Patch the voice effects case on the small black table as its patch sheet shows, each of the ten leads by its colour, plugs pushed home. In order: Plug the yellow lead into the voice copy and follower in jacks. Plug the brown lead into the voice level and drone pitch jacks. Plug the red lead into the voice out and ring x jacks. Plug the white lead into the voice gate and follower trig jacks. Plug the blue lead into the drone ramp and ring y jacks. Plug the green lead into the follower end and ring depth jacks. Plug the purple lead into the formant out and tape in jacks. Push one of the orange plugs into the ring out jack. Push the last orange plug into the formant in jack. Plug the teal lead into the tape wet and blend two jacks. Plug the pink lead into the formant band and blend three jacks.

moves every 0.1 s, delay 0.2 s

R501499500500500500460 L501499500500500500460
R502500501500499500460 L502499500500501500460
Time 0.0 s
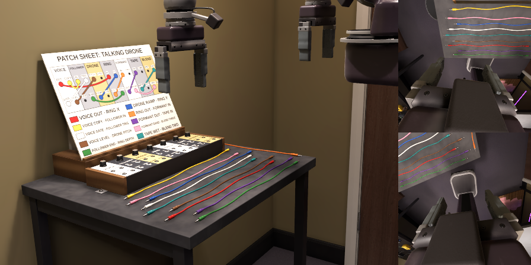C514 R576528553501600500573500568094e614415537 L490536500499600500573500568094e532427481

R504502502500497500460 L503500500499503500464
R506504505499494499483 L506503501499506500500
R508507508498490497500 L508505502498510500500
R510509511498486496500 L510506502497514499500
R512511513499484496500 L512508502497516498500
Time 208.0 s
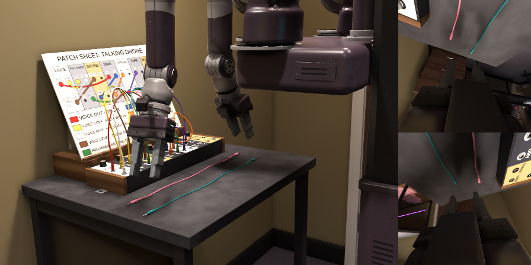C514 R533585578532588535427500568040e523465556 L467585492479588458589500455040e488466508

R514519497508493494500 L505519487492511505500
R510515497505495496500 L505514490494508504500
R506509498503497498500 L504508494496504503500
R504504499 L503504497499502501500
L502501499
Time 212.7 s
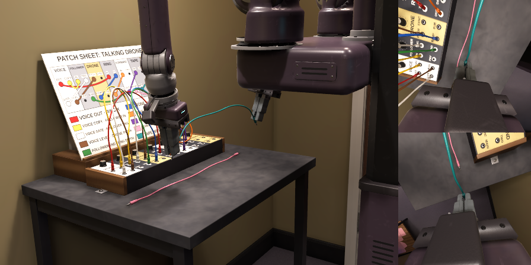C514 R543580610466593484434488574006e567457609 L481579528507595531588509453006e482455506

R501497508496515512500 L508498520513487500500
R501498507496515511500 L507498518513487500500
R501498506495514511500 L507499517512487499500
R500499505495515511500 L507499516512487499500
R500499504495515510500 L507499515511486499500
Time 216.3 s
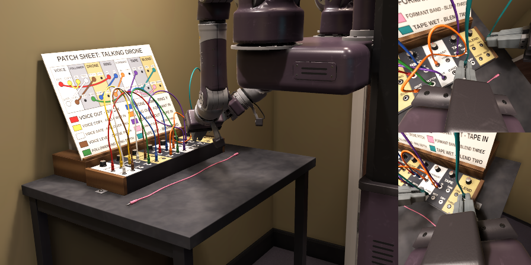C514 R504585606421562502503500600006e550480606 L495583582478562576596500527006e511480529

hold
R498499499 L502502499
R496500498499500500500 L503505500
R497502498 L502505500
R499504499 L500504500
R500504499 L501502499
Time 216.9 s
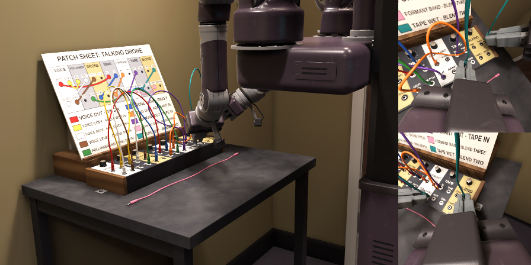C514 R503586606421562501503501600006e549481605 L495585582478562576596500527006e511482529

R500503499 L501500499
R500501499 L500499500
R500500500 L499499500
R499500499 L498499499
R498500499 L498499498
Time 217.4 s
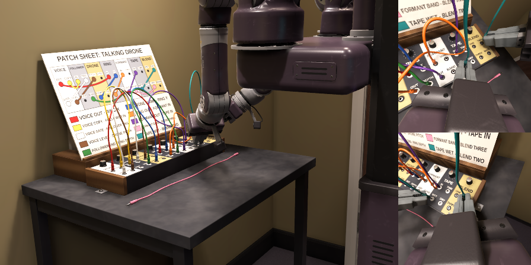C514 R502587606421561501503501600006e549482605 L495586583478562576596500527006e511482529

R499500497 L498499496
R500500496 L500499495
R501500496 L502500496
R503500497 L503500498
R503499500 L503500499
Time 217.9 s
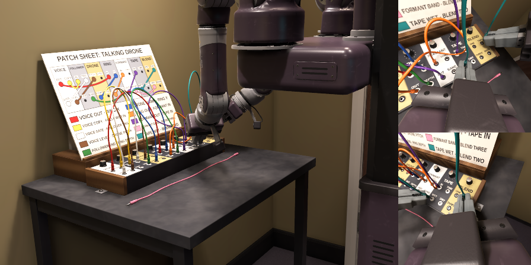C514 R502587606421561502503500600006e548482605 L495586582478561576596500527006e511482529

R502499501 L502500500
R500499501 L501501499
R498499501 L500502498
R499500500
R500502499
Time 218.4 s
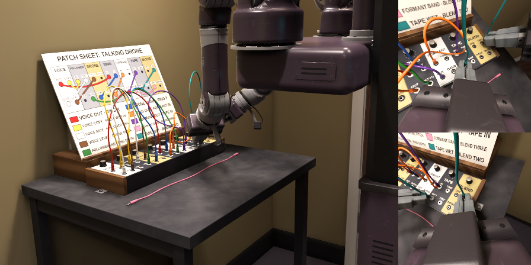C514 R503588606421562501502501600006e549482606 L495586583478561576596501528006e512483529

hold
hold
R500500499
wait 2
R501501499501500498500 L500501499498500499500
R501501499501500495500 L500501499495500498500
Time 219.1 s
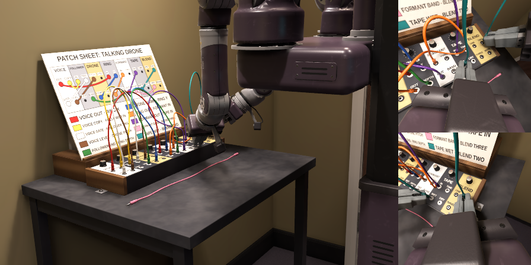C514 R503588606421561501502501600006e549483606 L495586583478561576596501527006e511483529

R502500499500500489500 L501501498490500497500
R503500499500500483500 L501500497486500496500
R503499499500501480500 L501500496484500495500
R503498498500501480500 L501498497484500495500
R502497498500500481500 L501497497485500496500
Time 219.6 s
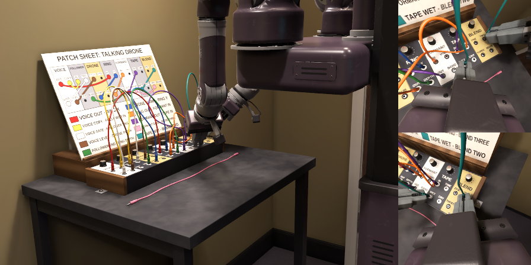C514 R503589607437578501503501600006e543474601 L495587582482576562596500527006e511476530

R502497498500499481500 L502497497485500496500
R502496497500500481500 L502497497485500495500
R501496498500500483500 L501497498486500495500
R501497498500500490500 L501498498491500497500
L501498498
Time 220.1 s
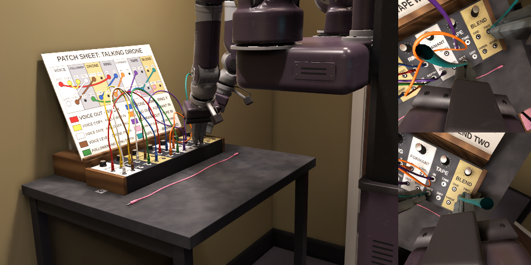C514 R504588606469595500503501600006e534465594 L495586582489592537596500527006e511470533

hold
hold
hold
hold
hold
